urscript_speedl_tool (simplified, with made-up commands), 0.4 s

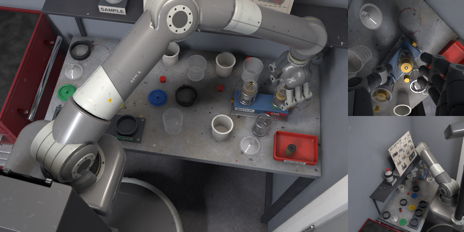R 345 1071 622, 1 100 -2, 43 -2 -90, 58, tips 0 -42 176, 30 38 178, 0 39 178, -30 39 178. Base. Camera 1199, -1 90 45, 100 1 0

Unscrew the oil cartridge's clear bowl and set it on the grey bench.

speedl(in_tool([0.002, 0.001, 0.002, 0.01, -0.05, 2.04]), a=5)
rq_move(159)
set_thumb([0.000, 0.000, 0.000])
set_index([0.000, 0.000, 0.000])
set_middle([0.000, 0.000, 0.000])
set_ring([0.000, 0.000, 0.000])
set_base([0.000, 0.000, 0.000])
